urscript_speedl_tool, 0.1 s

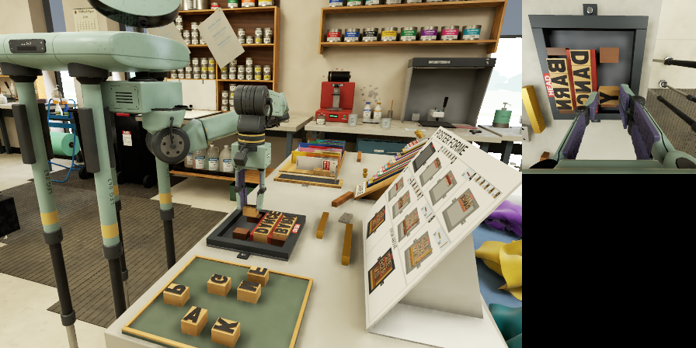R -21 300 748, 0 100 0, -95 0 31, 33. Base. Camera 365, 0 29 96, 100 -2 0

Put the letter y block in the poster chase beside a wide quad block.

speedl(in_tool([0.003, 0.004, 0.023, 0.00, 0.00, 0.00]), a=5)
rq_move(197)
set_base([0.000, 0.000, 0.00])
